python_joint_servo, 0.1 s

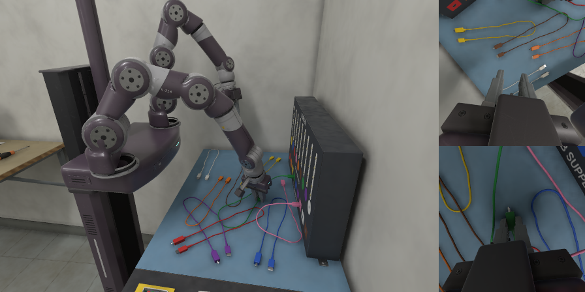R joints -23 33 61 57 52 19 -91, 470 46 16, 16 35 -92, 91 -41 0, 15. L joints 30 5 6 130 23 36 -90, 340 289 256, 18 -16 -97, -68 -74 -1, 30. Torso joints 732. Base. Camera 464 -731 562, -17 90 -40, 98 17 -3
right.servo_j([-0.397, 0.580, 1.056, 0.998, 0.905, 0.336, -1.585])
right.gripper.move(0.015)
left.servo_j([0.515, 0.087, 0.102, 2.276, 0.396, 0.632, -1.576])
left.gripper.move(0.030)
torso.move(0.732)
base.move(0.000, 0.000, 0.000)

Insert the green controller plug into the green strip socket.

right.servo_j([-0.397, 0.558, 1.050, 1.020, 0.894, 0.339, -1.572])
right.gripper.move(0.000)
